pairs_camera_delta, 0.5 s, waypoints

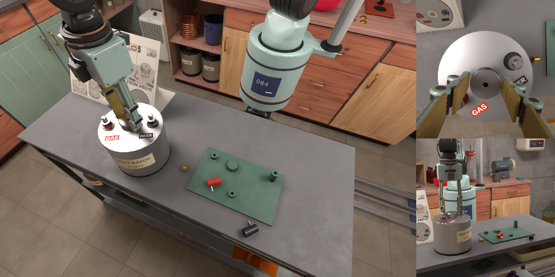R -237 -64 602, -1 58 82, 78 52 -35, 62. Camera 671, 1 -57 -82

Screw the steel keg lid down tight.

position x=+0 y=+0 z=+0 rotation rx=+0.0 ry=+0.3 rz=+0.4 grip=-10
